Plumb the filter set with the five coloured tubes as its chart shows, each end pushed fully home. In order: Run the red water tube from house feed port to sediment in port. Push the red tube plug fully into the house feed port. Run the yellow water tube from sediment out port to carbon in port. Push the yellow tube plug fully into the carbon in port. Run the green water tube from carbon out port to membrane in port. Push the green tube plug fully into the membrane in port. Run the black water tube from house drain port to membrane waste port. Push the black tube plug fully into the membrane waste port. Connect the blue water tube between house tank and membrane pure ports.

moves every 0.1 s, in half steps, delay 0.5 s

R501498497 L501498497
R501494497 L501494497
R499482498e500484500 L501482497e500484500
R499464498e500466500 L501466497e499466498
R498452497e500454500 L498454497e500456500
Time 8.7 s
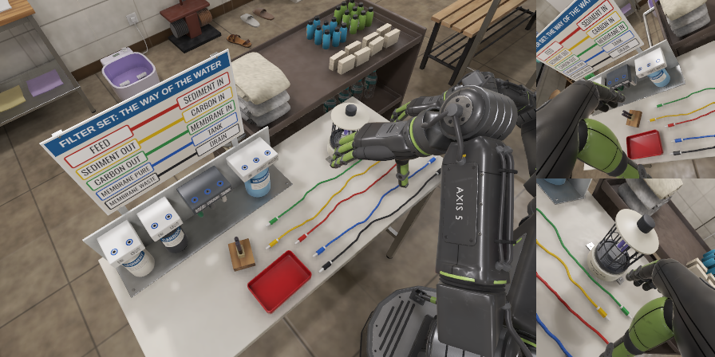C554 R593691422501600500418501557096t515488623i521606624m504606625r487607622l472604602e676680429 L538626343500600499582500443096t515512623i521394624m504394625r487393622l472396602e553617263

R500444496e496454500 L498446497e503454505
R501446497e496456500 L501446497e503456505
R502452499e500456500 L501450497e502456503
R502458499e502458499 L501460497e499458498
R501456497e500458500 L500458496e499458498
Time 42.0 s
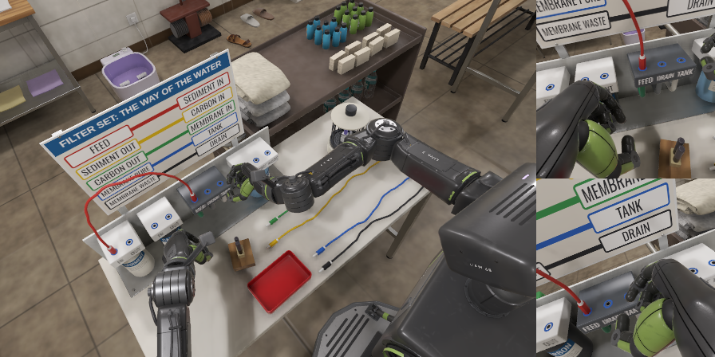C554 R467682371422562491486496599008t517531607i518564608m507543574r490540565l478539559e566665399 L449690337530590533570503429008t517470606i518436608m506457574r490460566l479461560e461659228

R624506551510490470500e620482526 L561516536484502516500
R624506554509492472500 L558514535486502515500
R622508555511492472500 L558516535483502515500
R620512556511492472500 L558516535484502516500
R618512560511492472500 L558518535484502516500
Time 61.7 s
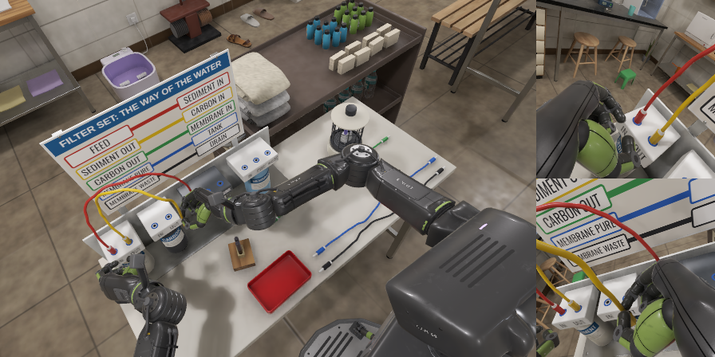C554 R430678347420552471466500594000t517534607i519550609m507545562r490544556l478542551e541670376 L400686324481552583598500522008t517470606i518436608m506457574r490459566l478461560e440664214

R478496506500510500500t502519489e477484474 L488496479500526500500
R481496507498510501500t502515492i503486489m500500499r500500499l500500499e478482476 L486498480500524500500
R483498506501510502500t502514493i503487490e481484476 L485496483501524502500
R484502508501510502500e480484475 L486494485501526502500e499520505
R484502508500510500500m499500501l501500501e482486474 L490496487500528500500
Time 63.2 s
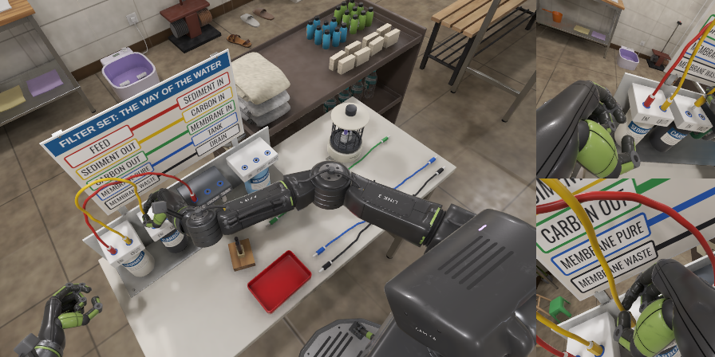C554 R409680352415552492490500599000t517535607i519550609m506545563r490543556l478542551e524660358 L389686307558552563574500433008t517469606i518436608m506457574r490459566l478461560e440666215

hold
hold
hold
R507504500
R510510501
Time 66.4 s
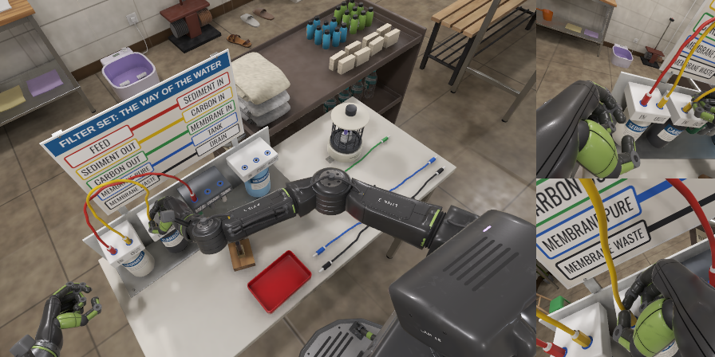C554 R409688352414550491489499599000t518535606i519550608m506545563r490543556l478542551e525666358 L390685306558552563574500432008t517469606i518436608m507457574r490459566l478461560e440666216

R501500502
R503486501
R503484501 L503496501
Rt504524485i506478481
Rt504524484i506478480
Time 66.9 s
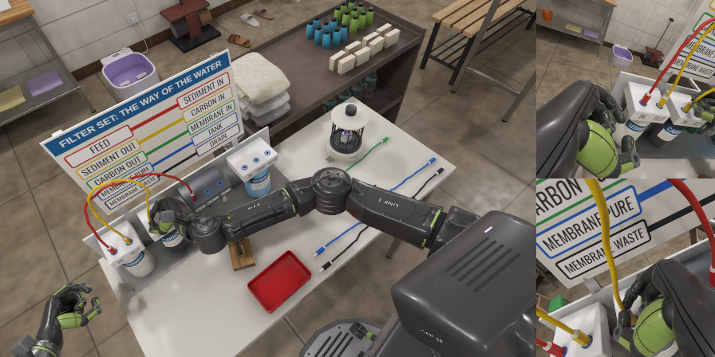C554 R409688352415551491490499599000t518535606i519551608m506545563r490543556l478542551e524665357 L390685306558552563574500432008t517469606i518436608m507457574r490459566l478461560e440666216

Rt504525482i506477478
hold
hold
R504496500t504525483i506477479l500499500 L520496498492500507500
R504498500t503519488i504484486m500500502r500499501l500499501 L535494496486500515500
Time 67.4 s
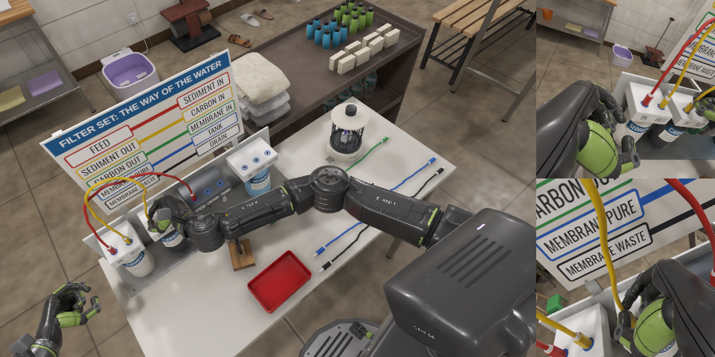C554 R409687352415552491490500599000t517536607i519551609m506545563r490543556l478542551e524665358 L389686307558552563573500432008t517469606i518436608m506457574r490459566l478461560e440666215

R506498499t501506496i501499495m500499506r500499504l501497503 L544492495483500518500
Rt501496500i499511499m500497508r500496507l500499505 L547494500483500518500
R510496501t500494500i498512499m500499508r500498508l500499504 L550496505483500518500
R515492502t501493501i498512500m500500505r500499505 L552496509481500519500
R528496504i499505500m500500502r500500502l501500502e511492519 L556496511480500517500
R539496502t500499500i500501500m500500502r500500501 L555496514481500516500
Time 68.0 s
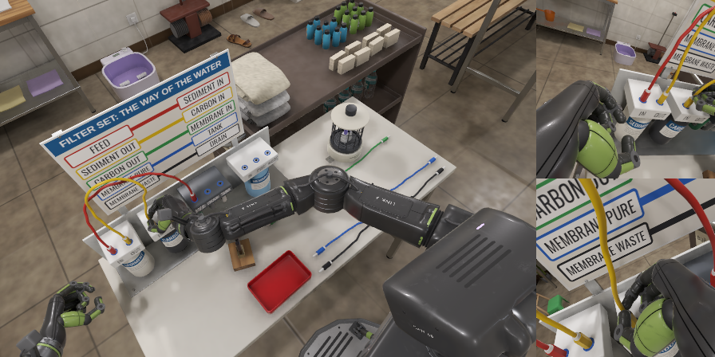C554 R409687352415552492490499599000t517536607i519551609m506545564r490543557l478541552e525665358 L393686306554560559573500432008t517469606i518436608m506457574r490459566l478461560e442664209

R556496499t500501500i500498500r500500501l500500502 L559498516481500516500
R571496494501498497500l500500502 L560498518481500519500
R591492504506494487500e550488556 L561498520481500519500
R607488519512490477500e565472566 L563500523481500516500
R613484537515486467500l501499501e575460567 L562500526481500516500
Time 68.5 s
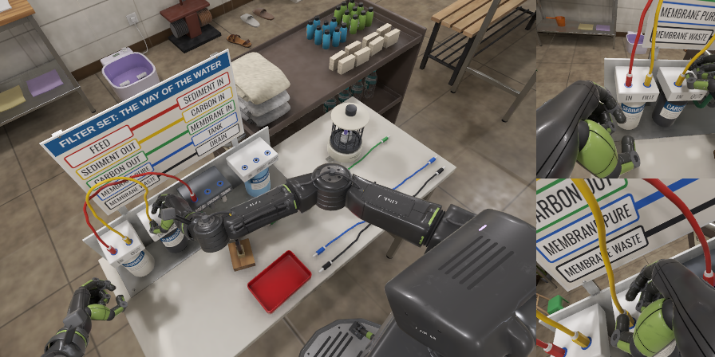C554 R413686352415552492490499599010t518530607i517565608m506543573r490540565l478540557e528664362 L406686307544577547574500432008t517469606i518436608m507457574r490459566l478461560e443659204

R613484551518486464500 L563502527480502517500
R610480562516486465500e586450553 L563502527481500519500
R607482569516486465500e593454549 L563504527483500518500e488482547
R604480575515486467500e596460540 L563502527481500516500
R599480578514488468500e597468533 L562502530480500517500
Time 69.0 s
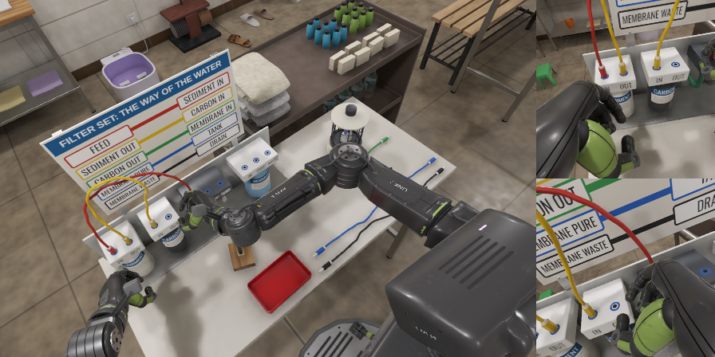C554 R436684354422561491485495599008t518531607i518564608m506543574r490540566l478540559e543659378 L421687312530589533574500433008t517469606i518436608m507457574r490459566l478461560e442656206

R596480582514488468500e594474525 L562504530480500517500
R593480584515488470500e593480519 L561504531483500518500
R591482585515488470500e589482512 L558504530483502518500
R590482588513490471500e585482505 L557506529480502517500
R587480590514490473500 L554506528480500517500
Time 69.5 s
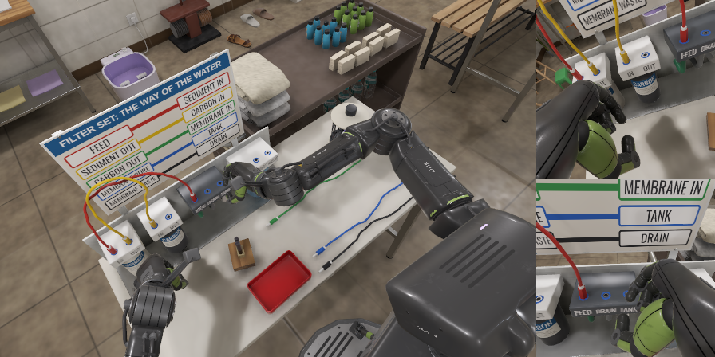C554 R464680373445583494470487595008t518531607i518564608m506543574r490540566l479539560e568649391 L436689319515597517574500433008t517469606i518436608m506457574r490459566l478461560e439651220

R584482589516488472500 L553506526481500516500
R582482590515488470500 L550506526483500518500
R581484592515488470500 L546506526483500518500
R579484593516488469500e543492493 L542508524480500517500
R579484593517488466500 L540508520480500517500
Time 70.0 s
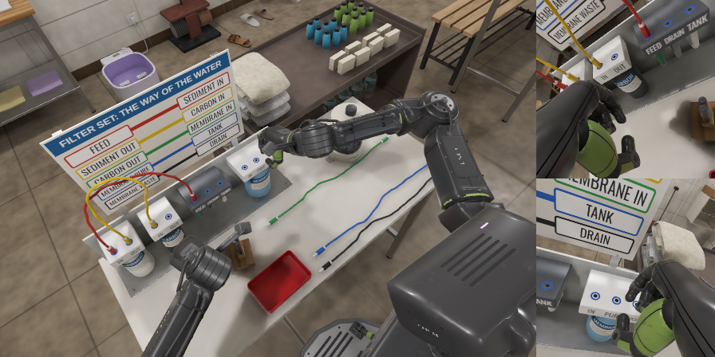C554 R490676397470595501457485589008t518531607i518564608m506543574r490540566l479539560e592644393 L451690326499600499573500432008t517469606i518436608m507457574r490459566l478461560e438645241

R576484592518486464500 L536508518483500518500e534482573
R572488589520484463500 L532508518483500518500e541472569
R565492580521484462500 L527508514481500516500e544468562
R556496569520484460500 L523510512481500516500e543476556
R541498552518486464500 L519510508487500513500
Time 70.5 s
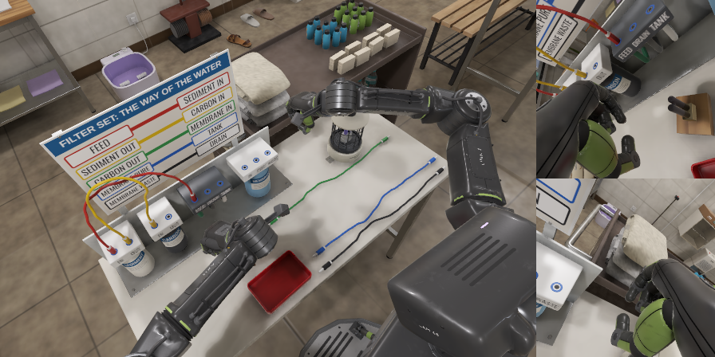C554 R512673422496599512443487581008t518531607i518564608m506543574r490540566l479539560e605643392 L463693333483597481574500432008t517469606i518436608m506457574r490459566l478461560e445640264

R527502537516490472500 L513510506492500510500
R513502518510494485500 L505506501496500505500
R505500504504498495500
L501498497
hold
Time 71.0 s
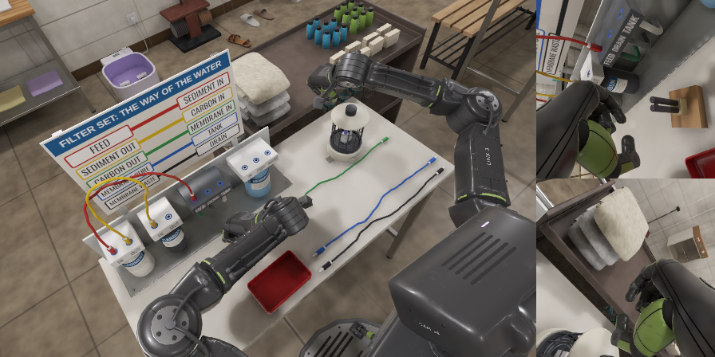C554 R531671446527592530429497571008t518531607i518564608m506543574r490540566l479539560e607642392 L470695337469588466574500432008t517469606i518436608m507457574r490459566l478461560e455634280

hold
L501498497
R497496495 L500498496
L499500494
hold
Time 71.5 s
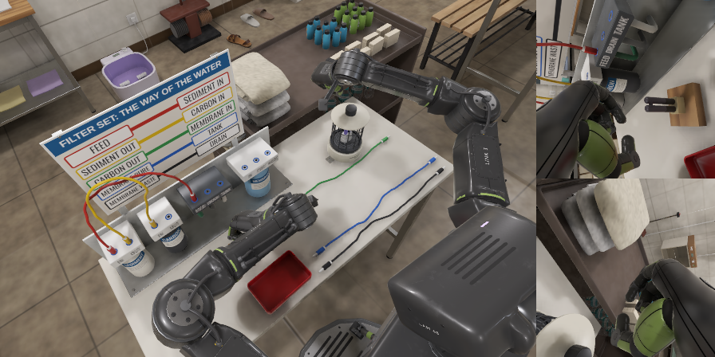C554 R534672450534587536427500568008t518531607i518564608m506543574r490540566l479539560e606642392 L471696338466586463574500432008t517469606i518436608m507457574r490459566l478461560e457635282

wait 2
B497497496
B488488483
B477477466
R515496498 B469469455
B468467453
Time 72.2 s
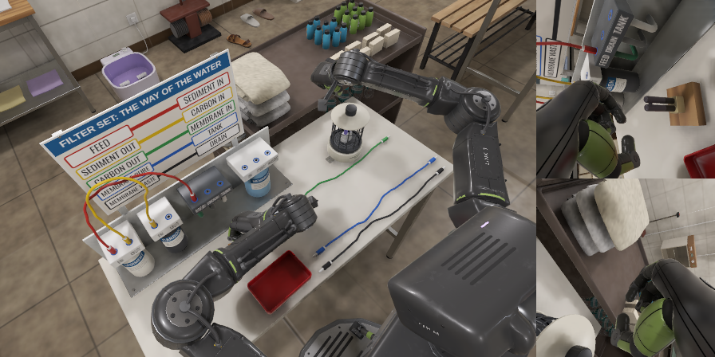C554 R533671450534587536427500568008t518531607i518564608m506543574r490540566l479539560e606642392 L471697337466587463574500432008t517469606i518436608m507457574r490459566l478461560e456635281

B473471460
B483482475
hold
hold
hold
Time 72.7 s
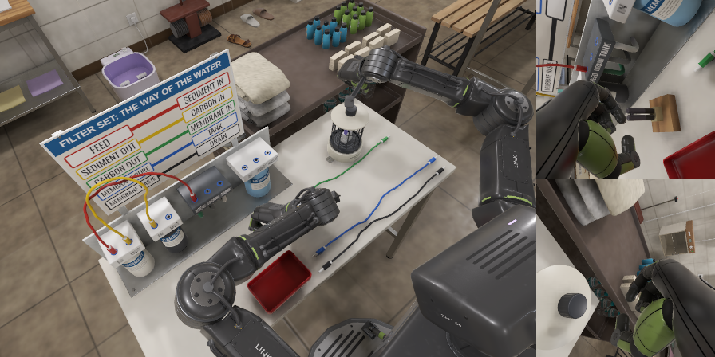C554 R567671452538587533434500575008t518531607i518564608m506543574r490540566l479539560e638643385 L493696346462587467566500425008t517469606i518436608m507457574r490459566l478461560e476635295

hold
hold
hold
hold
hold
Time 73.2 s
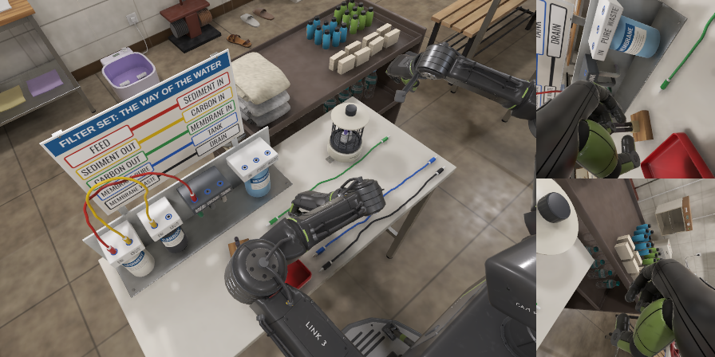C554 R585671451540587530439500579008t518531607i518564608m506543574r490540566l479539560e648642383 L505697351461587469562500421008t517469606i518436608m506457574r490459566l478461560e482635298

hold
hold
R517512478 L489504513
R532530460 L476514531500502500500
R529562464 L465526542
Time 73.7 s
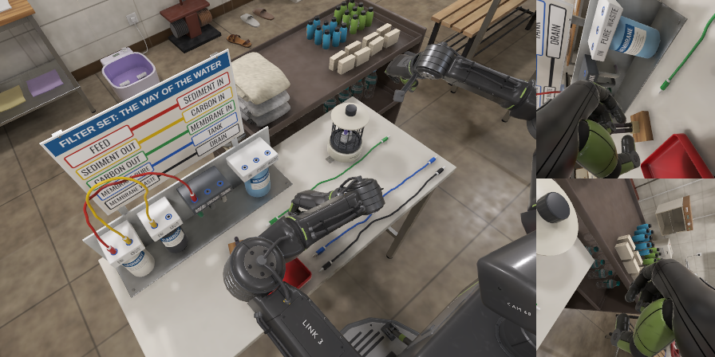C554 R587671452539587530439500579008t518531607i518564608m506543574r490540566l479539560e649642383 L507696351460586469561500421008t517469606i518436608m507457574r490459566l478461560e483635298

R515590479 L459536548
R501610497 L455548553500502500500
R491618508e494528506 L453556554e512534521
R488618514501498497500e481526511 L457562549
R485612518e472526515 L463562543
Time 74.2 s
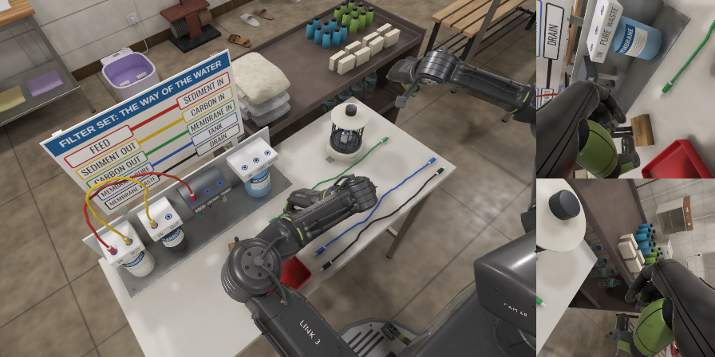C554 R590676447539587531439500579008t518531607i518564608m506543574r490540566l479539560e656646380 L503699356460587469561500421008t517469606i518436608m506457574r490459566l478461560e483638299

R484602519 L474562530501502502500
R485586518 L480556521
R488566514 L488546512
R489548509 L495536503502502499500
R493524504 L499518498
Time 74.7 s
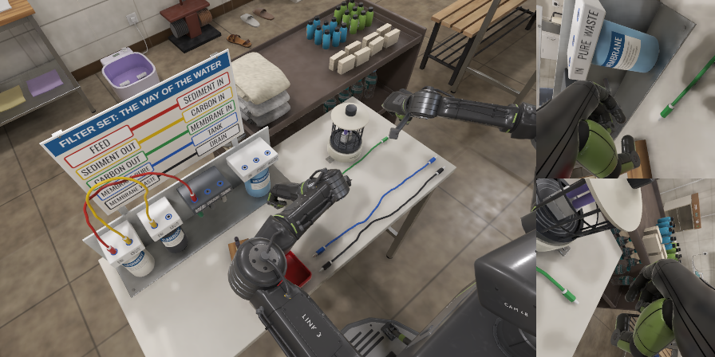C554 R590707448540586530438501579008t518531607i518564608m506543574r490540566l479539560e653654382 L491713370460586469561499420008t517469606i518436608m506457574r490459566l478461560e485648304

R497506499
hold
hold
hold
hold
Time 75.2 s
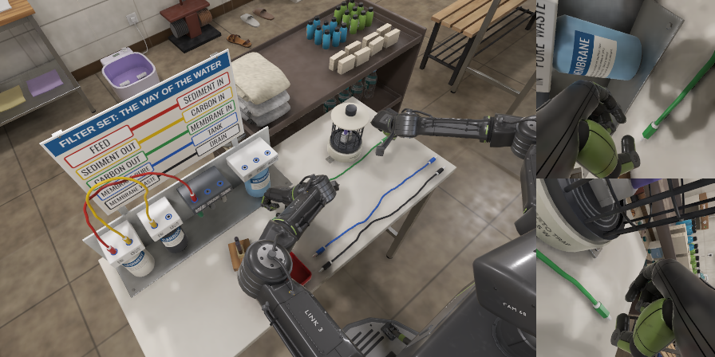C554 R586727453540586530438501578008t518531607i518564608m506543574r490540566l479539560e647660385 L487726375460586469559499420008t517469606i518436608m506457574r490459566l478461560e487656306

R502496499
hold
hold
hold
R498514492500502500500 L505516501500498500500
R496532489 L510534505
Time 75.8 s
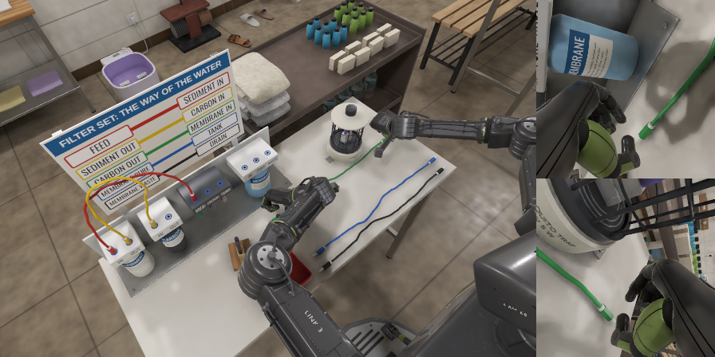C554 R586727453540586531438501578008t518531607i518564608m506543574r490540566l479539560e647660385 L487726375460586470559499420008t517469606i518436608m507457574r490459566l478461560e487656306

R495540491501502502500 L510542505500498500500
R494534494 L505536504501496502500
R497526495 L502528499
R500518496498500501500 L501520497e510510505
hold
hold
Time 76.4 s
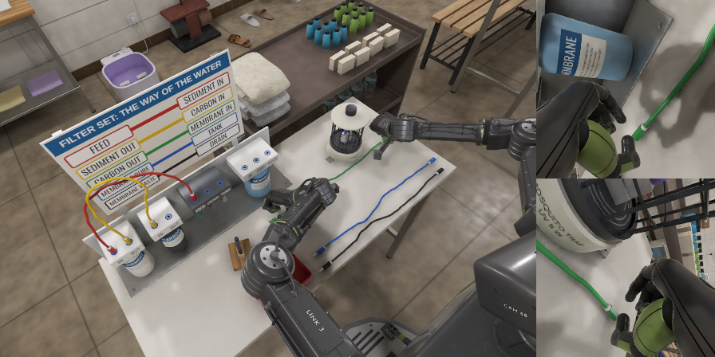C554 R586732452540586530439501579008t518531607i518564608m506543574r490540566l479539560e646663385 L489731376460586469560499420008t517469606i518436608m506457574r490459566l478461560e489660308

Rt500499500 L501506497
hold
Rt500504500i500495500 Lt500496500i500504501
R501502497 L500504496
R502502499
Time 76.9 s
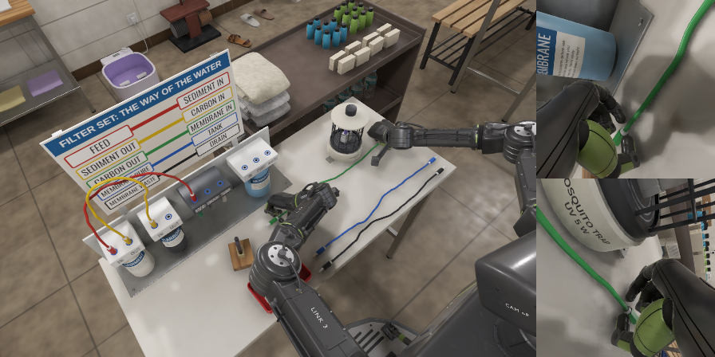C554 R585737451539587530439500579007t517531606i518564608m506543574r490540566l479539560e645664385 L489736376460586469562500421007t517469606i518437607m507457574r490459566l478461560e491662309

Rt500502500i500496501 Lt500498501i500504501
Ri500496501 Li500504501
Rt500502500i500496501 L501504495t500498500i500504501
Rt500502500i500495500 Lt501502500i500500501
Rt500503500 Lt502493496i502507496m500499498r500500499l501500499
Rt500503500i500496500 Lt503483490i504516490m500500497r500500497l501500497
